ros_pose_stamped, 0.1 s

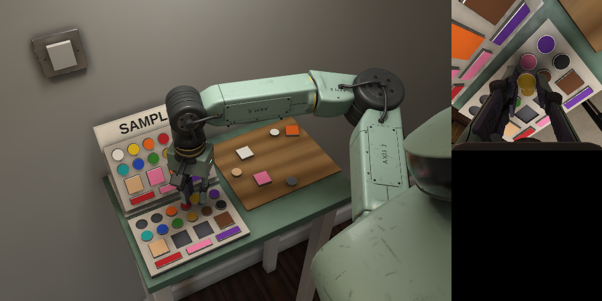R 636 108 60, 0 -1 -100, -75 -66 1, 24. Base. Camera 63 354 833, 61 -35 -72, -51 -86 -1
pose: {position: {x: 0.6364, y: 0.1083, z: 0.0599}, orientation: {x: 0.912, y: -0.411, z: -0.001, w: 0.004}}
gripper: {position: 0.0245}
base: {forward: 0.0000, left: 0.0000, turn_left: 0.000}

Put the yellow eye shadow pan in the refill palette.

pose: {position: {x: 0.6451, y: 0.1621, z: 0.0582}, orientation: {x: 0.912, y: -0.411, z: 0.001, w: -0.001}}
gripper: {position: 0.0186}
base: {forward: -0.0001, left: 0.0000, turn_left: 0.000}
